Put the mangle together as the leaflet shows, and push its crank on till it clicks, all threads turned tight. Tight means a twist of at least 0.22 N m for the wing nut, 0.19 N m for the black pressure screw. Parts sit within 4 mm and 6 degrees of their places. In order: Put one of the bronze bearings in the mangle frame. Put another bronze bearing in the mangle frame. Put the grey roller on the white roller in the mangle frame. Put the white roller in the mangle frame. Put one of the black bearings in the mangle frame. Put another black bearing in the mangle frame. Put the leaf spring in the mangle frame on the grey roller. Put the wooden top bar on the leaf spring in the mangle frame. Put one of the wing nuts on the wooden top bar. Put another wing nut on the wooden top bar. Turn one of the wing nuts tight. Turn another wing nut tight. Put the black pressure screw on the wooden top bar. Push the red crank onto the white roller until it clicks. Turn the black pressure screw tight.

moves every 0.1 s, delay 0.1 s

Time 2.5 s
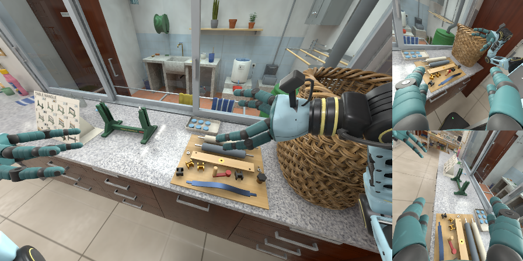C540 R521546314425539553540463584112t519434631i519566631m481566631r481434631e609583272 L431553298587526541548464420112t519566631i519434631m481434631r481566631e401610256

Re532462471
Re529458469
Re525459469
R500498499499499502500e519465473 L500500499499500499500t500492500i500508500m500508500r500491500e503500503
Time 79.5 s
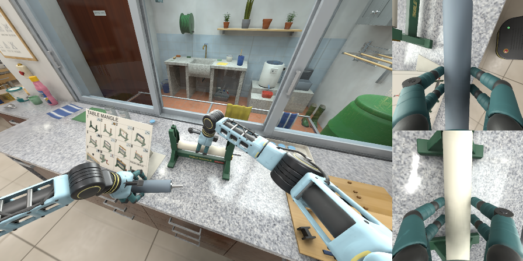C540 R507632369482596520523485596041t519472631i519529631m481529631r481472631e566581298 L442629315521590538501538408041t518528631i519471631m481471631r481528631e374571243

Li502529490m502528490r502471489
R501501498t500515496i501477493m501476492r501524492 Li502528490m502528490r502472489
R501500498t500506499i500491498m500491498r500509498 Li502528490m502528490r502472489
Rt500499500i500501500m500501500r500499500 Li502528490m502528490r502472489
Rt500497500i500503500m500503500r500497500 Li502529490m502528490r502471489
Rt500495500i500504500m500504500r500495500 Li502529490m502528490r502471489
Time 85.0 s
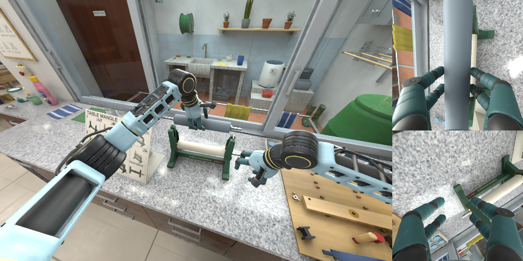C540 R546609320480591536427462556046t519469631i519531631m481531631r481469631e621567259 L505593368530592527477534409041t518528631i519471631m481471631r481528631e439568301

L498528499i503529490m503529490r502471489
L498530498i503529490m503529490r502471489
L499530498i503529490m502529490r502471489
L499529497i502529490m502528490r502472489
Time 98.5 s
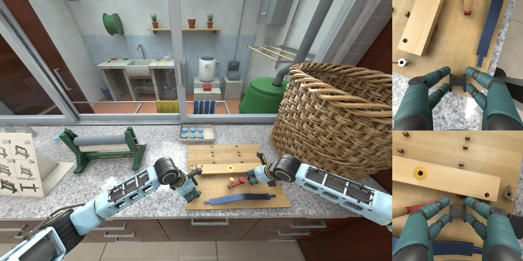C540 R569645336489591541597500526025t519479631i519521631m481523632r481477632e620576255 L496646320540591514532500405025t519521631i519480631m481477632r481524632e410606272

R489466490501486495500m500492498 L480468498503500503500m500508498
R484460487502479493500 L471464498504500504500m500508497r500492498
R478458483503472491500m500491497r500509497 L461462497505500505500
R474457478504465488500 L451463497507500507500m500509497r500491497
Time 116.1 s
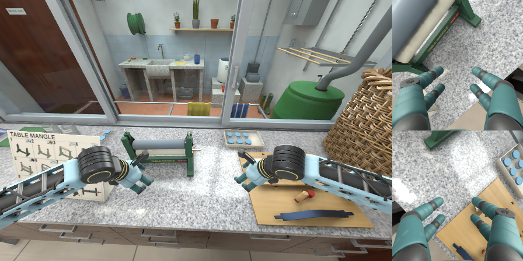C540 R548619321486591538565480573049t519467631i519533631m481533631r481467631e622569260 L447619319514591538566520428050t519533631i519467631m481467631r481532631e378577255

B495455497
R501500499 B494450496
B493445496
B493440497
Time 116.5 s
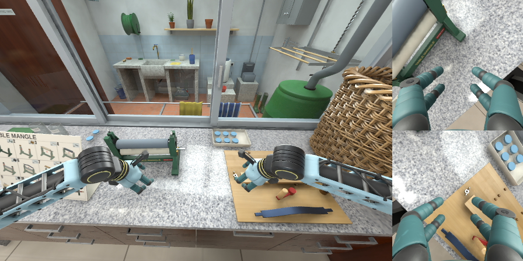C540 R547619321486591538565480573049t519467631i519533631m481533631r481467631e621569260 L447619320514591538566520428050t519533631i519467631m481467631r481532631e378577254

B493436496
B492434496
B492433496
B492432496
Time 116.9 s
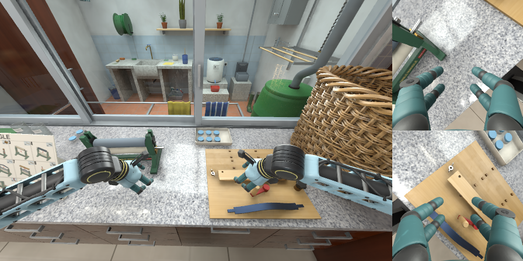C540 R547619321485591538565480573049t519467631i519533631m481533631r481467631e617570261 L447619320514591538566520428050t519533631i519467631m481467631r481532631e373577255

B492432495
B491433495
B492436496
B493439496
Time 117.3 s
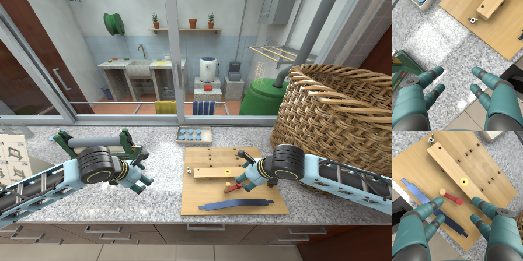C540 R547619321485591538565480573049t519467631i519533631m481533631r481467631e620570260 L447619320514591538566520428050t519533631i519467631m481467631r481532631e377577254

B493443496
B494447497
B495453498
B495459498
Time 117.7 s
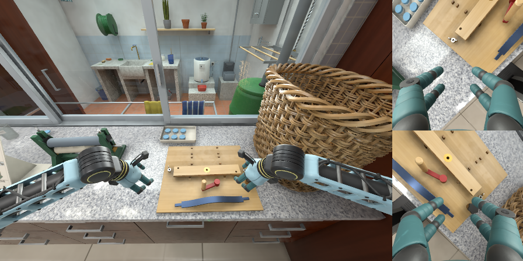C540 R547619321485591538565480573049t519467631i519533631m481533631r481467631e620570260 L446619320514591538566520428050t519533631i519467631m481467631r481532631e376577255

B495466497
B497473498
B498480499
B499488499
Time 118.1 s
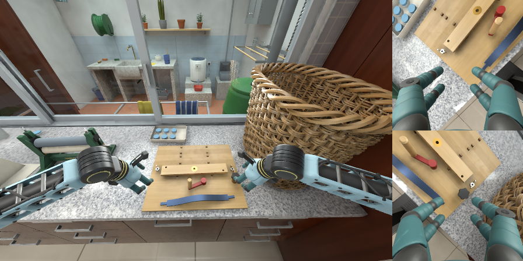C540 R547619321485591538565480573049t519467631i519533631m481533631r481467631e619570261 L446619320514591538566520428050t519533631i519467631m481467631r481532631e376577255

hold
hold
hold
hold
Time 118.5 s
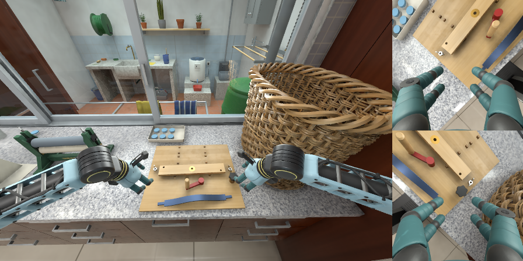C540 R547619321485591538565480573049t519467631i519533631m481533631r481467631e621570260 L447619320514591538566520428050t519533631i519467631m481467631r481532631e378577254

hold
hold
hold
hold
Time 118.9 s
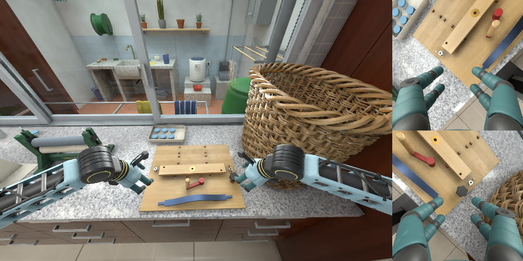C540 R547619321485591538565480573049t519467631i519533631m481533631r481467631e620570260 L447619320514591538566520428050t519533631i519467631m481467631r481532631e377577255

hold
L505501498499502501500t500495500i500505500m500505500r500495500
L512502497498504503500
L524505496496507505500t500495500i500505500
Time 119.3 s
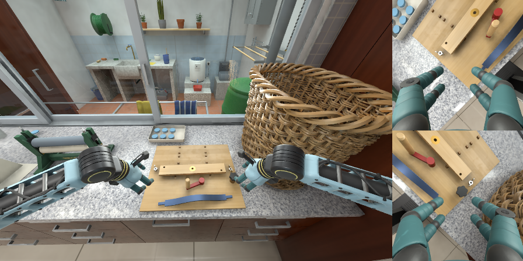C540 R547619321485591538565480573049t519467631i519533631m481533631r481467631e621570260 L448620319514592537565520427044t519530631i519470631m481470631r481530631e378579256

L535507496494511507500t500496499i500506499m500505499r500494499
L548510494492515509500t500491498i500515497m500514497r500485497
L559513493490519511500t500499500i500501500m500501500r500499500
L568515491488522512500t500502501
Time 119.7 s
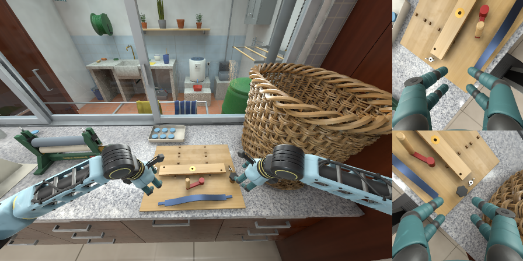C540 R547619321486591538565480573049t519467631i519533631m481533631r481467631e621570260 L461623318510596527552519416027t519523630i519479630m481479630r481520630e390588269

L573515490487523513500r500507501e571513558
L573515489486524512500e571499555
L570514490487523511500e567486549
L561513491488521508500e561485537
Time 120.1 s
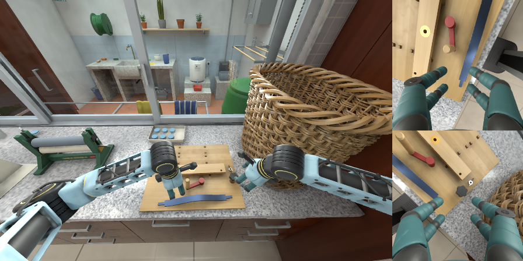C540 R547619321486591538565480573049t519467631i519533631m481533631r481467631e620570260 L485628314501599511526510404038t519527631i519473631m481474631r481527631e413591287

L550511492490517506500e552485527
L537508494492513504500e539487518
L525506495494509502500e527489512
L514503497
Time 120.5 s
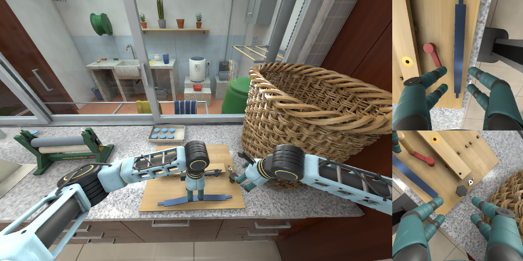C540 R547619321485591538565480573049t519467631i519533631m481533631r481467631e620570260 L499632312495600501509501400038t519527631i519473631m481473631r481527631e427586295

hold
hold
hold
hold
hold
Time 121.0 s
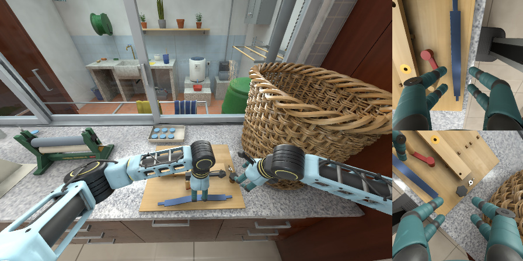C540 R547619321485591538565480573049t519467631i519533631m481533631r481467631e620569260 L500632312495600499507500400038t519527631i519473631m481473631r481527631e429585296

hold
hold
L498500499
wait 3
L499505500
L500512501
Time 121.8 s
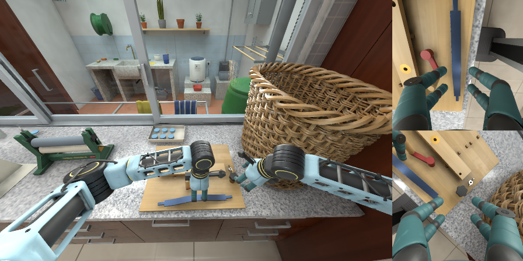C540 R547619321485591538565480573049t519467631i519533631m481533631r481467631e620569260 L500632312495600499507500400038t519527631i519473631m481473631r481527631e429585295

L500524501500499501500
L501533501
L500537501
L500536500501499500500t500493500i500506500m500505500r500494500
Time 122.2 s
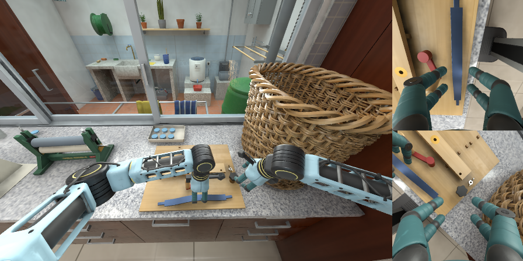C540 R547619321485591538565480573049t519467631i519533631m481533631r481467631e620569260 L501640313494600499508499400038t519527631i519473631m481473631r481527631e430589294

L499527499t500496499i500505499m500504499r500495499
L499519499t500485495i500522493m500522493r500478493
Lt500494500i500505500m500504500r500495500
L499504499t500497501i500503501m500502501r500498501
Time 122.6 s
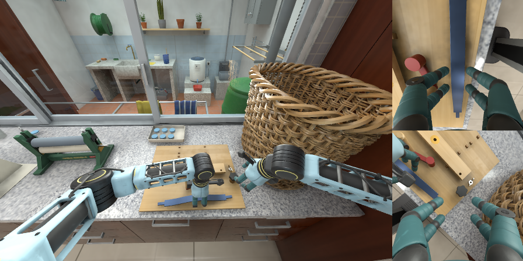C540 R547619321485591538565480573049t519467631i519533631m481533631r481467631e620569260 L501649313494600499509500400021t519519629i519482629m481482629r481519629e430591293

Lt500493498i500512496m500511497r500487496
Lt500480490i500533483m500531484r500468483
Lt500470482i500544468m500543470r500456469
Lt500472484i500542471m500541472r500458471
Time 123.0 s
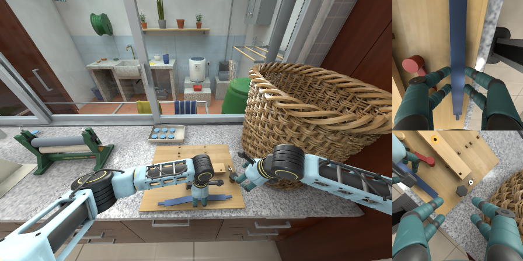C540 R547619321485591538565480573049t519467631i519533631m481533631r481467631e620570260 L501650313494600499509500400020t519518630i519482630m481482630r481518630e430592293

Lt500472484i500543469m500542470r500458470
Lt500472484i500543468m500542469r500457469
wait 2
L499498499
L499495499
L498489499
L497482499
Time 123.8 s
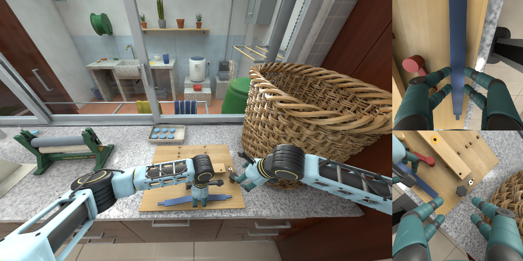C540 R547619321485591538565480573049t519467631i519533631m481533631r481467631e620569260 L501649313494600500509500400019t519517629i519482630m481482630r481518630e430591292

L491474500501500500500
L484468500503501500500e484486504
L473463502505501500500e474482503
L464460503506501500500e465480500
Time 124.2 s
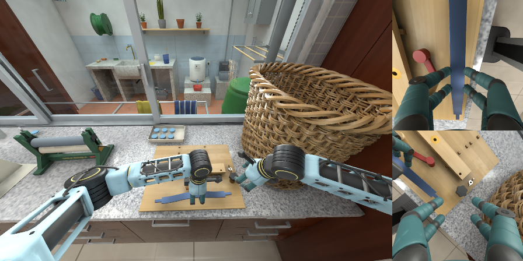C540 R547619321485591538565480573049t519467631i519533631m481533631r481467631e620569260 L497640314494600502508503400019t519517629i519482630m481482630r481518630e425588293

L453461504508502500500e455479495
L444462505510502501500
L437463505511502501500
L434464505511502501500
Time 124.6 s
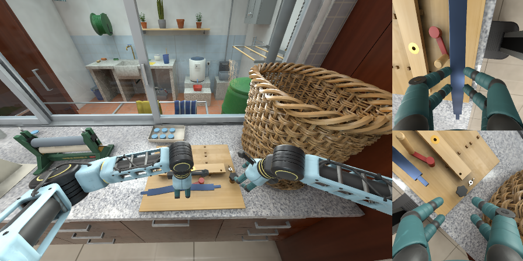C540 R547619321485591538565480573049t519467631i519533631m481533631r481467631e620569260 L481628316495599513506513401019t519517629i519482630m481482630r481518630e409581290

L432465505511502501500
L433465505511502502500
L435466505511502502500i500544467m500543469
L438468506511502502500
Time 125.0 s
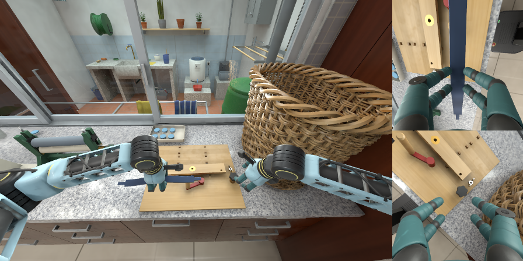C540 R547619321485591538565480573049t519467631i519533631m481533631r481467631e621569260 L457615319495596527503527404019t519517629i519482630m481483630r481518630e391574279

L446472505510502502500
L455476504508502501500
L466482502506501501500
L476487501504501501500
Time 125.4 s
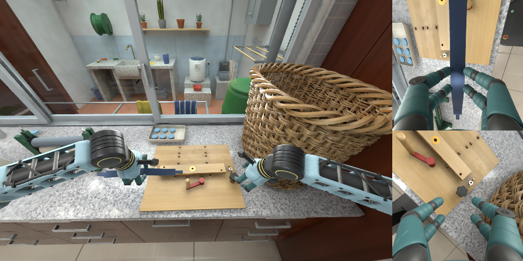C540 R547619321485591538565480573049t519467631i519533631m481533631r481467631e621569260 L444609320495594535501535406019t519517629i519482630m481483630r481518630e380567265

L486492500503500501500
hold
hold
hold
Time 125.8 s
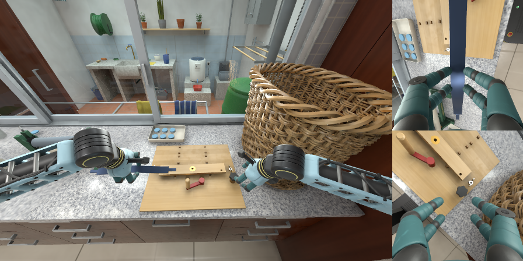C540 R547619321485591538565480573049t519467631i519533631m481533631r481467631e621569260 L440607321495593537501537407019t519517629i519482630m481483630r481518630e378566262

hold
hold
hold
L501498498
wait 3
L501499499 B500501500
B501509500
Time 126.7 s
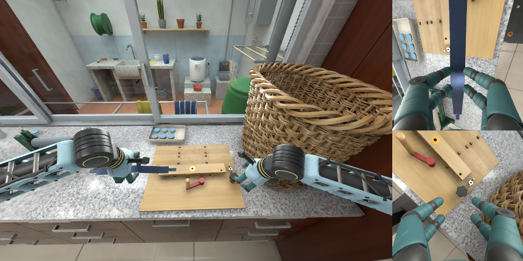C540 R547619321485591538565480573049t519467631i519533631m481533631r481467631e620569260 L440607321495593537501537407019t519517629i519482630m481483630r481518630e378566262

B501523501
B502537502
Lt500473485m500543468r500457468 B503546503
B504550503
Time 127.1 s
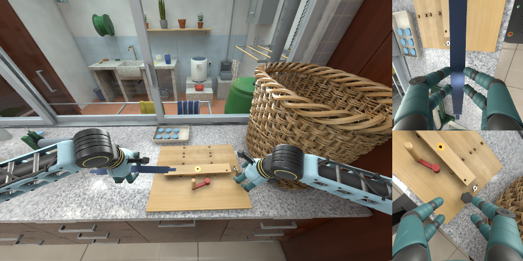C540 R546619321485591538565480573049t519467631i519533631m481533631r481467631e618570261 L439607321494593537501537407019t519517629i519482630m481483630r481518630e376566262

B503547503
B502536502
B501521501
hold
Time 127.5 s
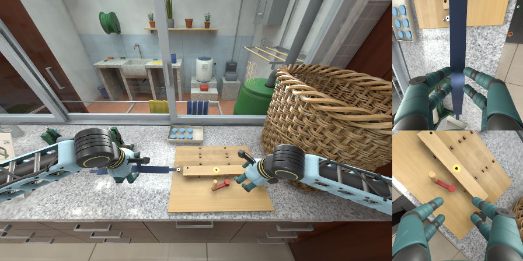C540 R549619321486591538565479573049t519467631i519533631m481533631r481467631e624569259 L442607321495593537501537407019t519517629i519482630m481483630r481518630e381566262

hold
hold
hold
hold
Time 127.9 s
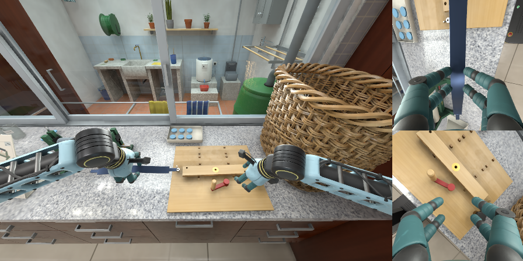C540 R547619321485591538565480573049t519467631i519533631m481533631r481467631e619569260 L440607321494593537501537407019t519517629i519482630m481483630r481518630e376566262

hold
L499498498
hold
hold
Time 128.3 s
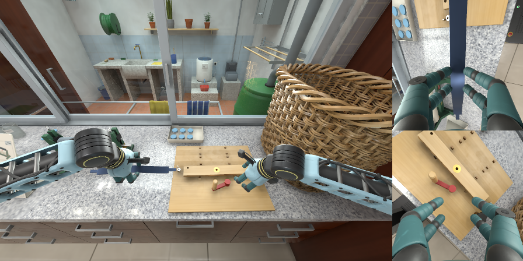C540 R547619321486591538565480573049t519467631i519533631m481533631r481467631e621570260 L441607321495593537501537407019t519517629i519482630m481483630r481518630e378566262

hold
hold
hold
R497501502499497499500t500492500i500508500m500508500r500492500
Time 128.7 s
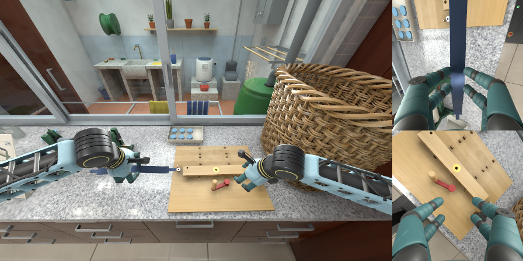C540 R547619321485591538565480573049t519467631i519533631m481533631r481467631e621569260 L441607321495593537501537407019t519517629i519482630m481483630r481518630e378566262

R494504507498494498500
R489508514496489497500
R483511521494484495500m500504500
R476515530491478494500
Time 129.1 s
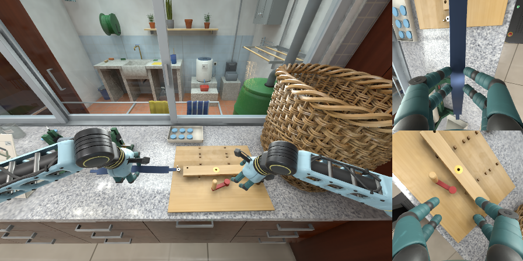C540 R544622325485593533557481580064t519460631i519540631m481540631r481460631e617573266 L440607321495593537501537407019t519517629i519482630m481483630r481518630e378566263

R470519537489472494500
R466522541488468494500
R466522542488467495500
R469519538490470496500
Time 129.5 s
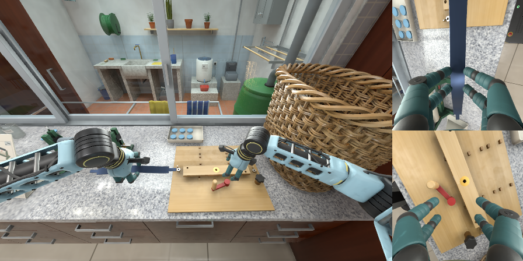C540 R534629337483598514527490596065t519460631i519540631m481541631r481460631e603578282 L441607321495593537501537407019t519517629i519482630m481483630r481518630e378566262

R474516532492475497500
R480512524494481498500
R486509516496486499500
hold
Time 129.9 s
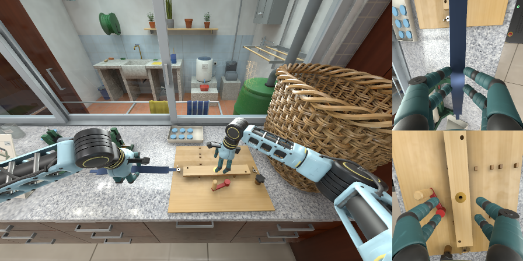C540 R527634346484599501502499600065t519460631i519540631m481541631r481460631e590580291 L441607320495593537501537407019t519517629i519482630m481483630r481518630e378566262

Lt500473486i500544466
hold
hold
hold
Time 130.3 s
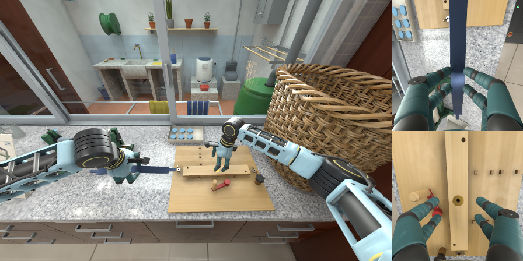C540 R526634348484599500499500600065t519460631i519540631m481541631r481460631e588580292 L441607320495593537501537407019t519517629i519483630m481483630r481518630e378566262

R500505500500499500500
R500512500
R500524500500498500500
R500533500
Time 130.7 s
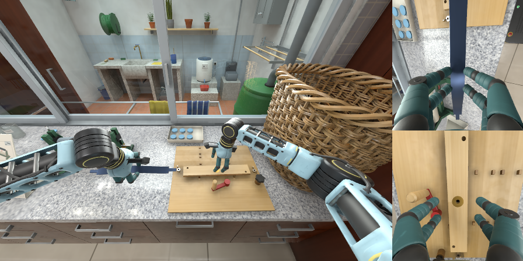C540 R526638348484599500498500600065t519460631i519540631m481541631r481460631e587581292 L441607321495593537501537407019t519517629i519483630m481483630r481518630e378566262

R500536500500498500500e492511499
R501535500t500505500i500494500m500494500r500506500e492510499
R501527499i500490500m500490500r500510500
R501518499t500505500i500495500r500505500
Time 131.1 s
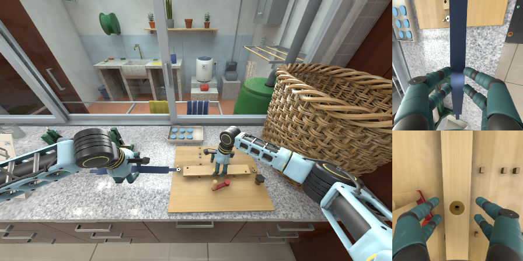C540 R526649348484599499496500600058t519463631i519537631m481537631r481463631e585584292 L441607320495593537501537407019t519517629i519483630m481483630r481518630e378566262

R501510498t500505500i500495500m500495500r500505500
Rt500505500i500497500m500497500r500499500
Rt500505500i500491499m500491499r500509499
Rt500516496i500473493m500473492r500527493
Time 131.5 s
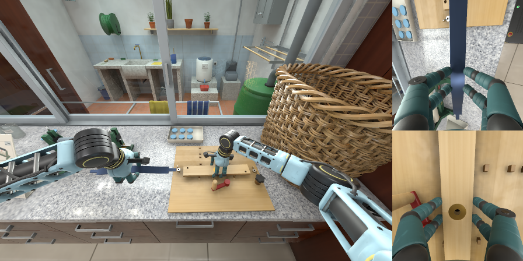C540 R526651348484599499496500600050t519466631i519533631m481532631r481466631e585585292 L441607321495593537501537407019t519517629i519483630m481483630r481518630e378566262

Rt500527491i500459483m500458482r500542483
Rr500541484
Rt500522494i500465487m500464486r500536487
Rt500519495i500469489m500468489r500531490
Rt500517496i500472491m500471491r500528492
Rt500516497i500474492m500473492r500526493
R501498499t500515497i500476493m500475493r500525493
R501496499t500514497r500524494
R501491498m500476493
R501483498
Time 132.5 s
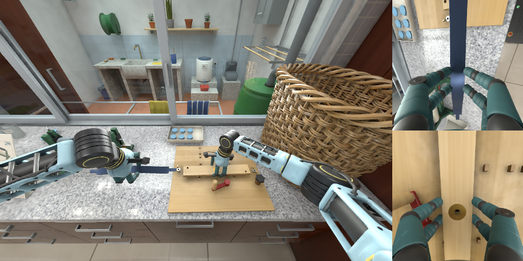C540 R526651348484599499496500600048t519467630i519532631m481531631r481467631e585585291 L441607320495593537501537407019t519517629i519483630m481483630r481518630e378566262

R504474494502500501500
R509465489504500501500t500515497m500475493r500525493
R515458482506501500500
R522453475509501500500
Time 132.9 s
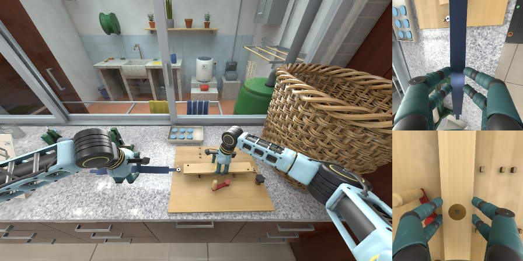C540 R528641346484599503496496600048t519467630i519532631m481531631r481467631e591582289 L441607320495593537501537407019t519517629i519483630m481483630r481518630e378566262

R530454467511501500500 Lt500474487m500543467
R537460459514501501500
R542471454515501501500e556478450
R544483450516501500500
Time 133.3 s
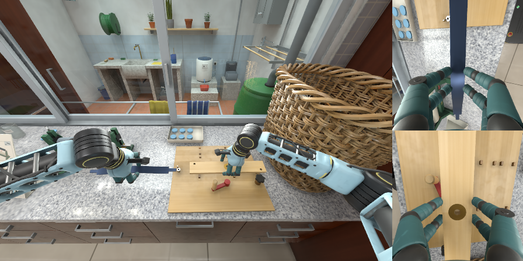C540 R538628335484597519498481598048t519467630i519532631m481531631r481467631e608576277 L441607320495593537501537407019t519518629i519483630m481483630r481518630e378566262

R542494452514501500500
R537503456512501500500
R530508464509501501500
R522509473507501500500
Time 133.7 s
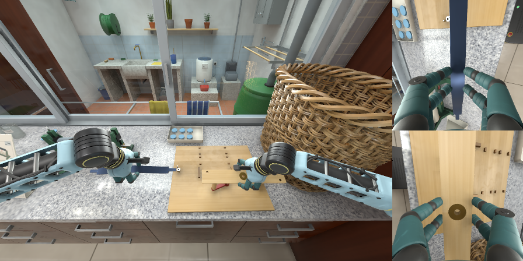C540 R551627322484593534499466594048t519467630i519532631m481531631r481467631e621569258 L440607321495593537501537407019t519518629i519483630m481483630r481518630e378566262

R514506482504500500500
R507503490
hold
hold
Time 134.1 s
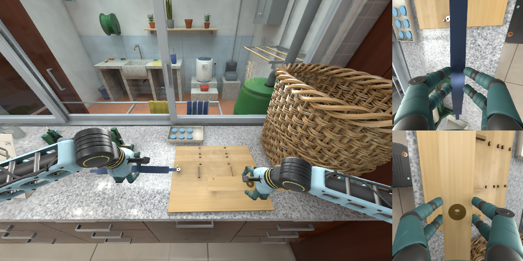C540 R554629318484591537499462593048t519467630i519532631m481531631r481467631e624566252 L440607321495593537501537407019t519518629i519483630m481483630r481518630e378566262

hold
hold
B496506501
R500499498 B490516502
B484527503
